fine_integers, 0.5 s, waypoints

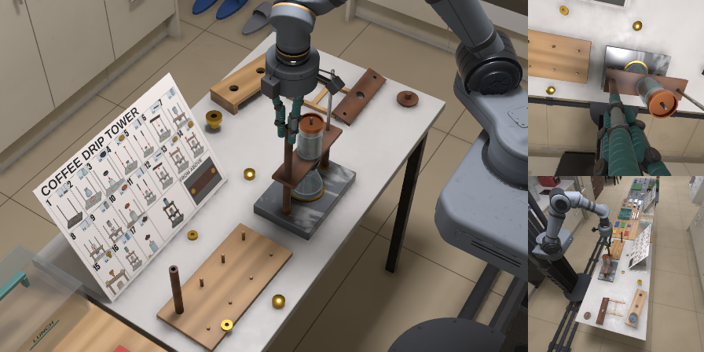R 489 130 284, 0 0 -100, 78 -62 0, 16. Base. Camera -72 1065 1369, 37 -56 -74, -83 -56 0
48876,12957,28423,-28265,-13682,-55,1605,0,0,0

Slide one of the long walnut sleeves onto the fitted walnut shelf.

48918,12870,28022,-28266,-13680,-75,3334,1,1,1
